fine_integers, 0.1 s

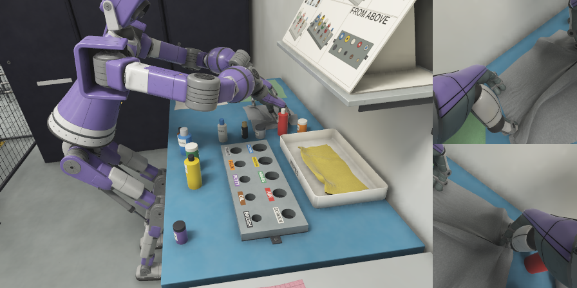R 625 -102 15, 0 0 -100, 100 1 0, 0, tips 10 62 118, 22 57 124, 4 75 124, -13 65 122. L 622 82 15, -5 1 -100, -100 -2 5, 67, tips 15 -8 124, 21 -91 123, 5 -88 123, -12 -84 122. Base. Camera 326 -1164 597, 5 85 -52, 99 -11 -8
62541,-10189,1522,22068,22355,-20,0,957,6163,11850,2207,5687,12440,375,7465,12421,-1268,6512,12181,62231,8181,1527,22203,-21792,-615,6682,1489,-795,12428,2085,-9123,12329,499,-8831,12349,-1222,-8403,12154,0,0,0

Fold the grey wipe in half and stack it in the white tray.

62569,-10189,1494,22070,22357,-23,0,1805,7458,11168,2067,4550,11958,389,7152,12400,-1271,6538,12184,62315,8176,1427,22104,-21697,-815,6975,1491,-874,12433,2035,-9017,12434,515,-9241,12355,-1211,-8456,12147,0,2,0
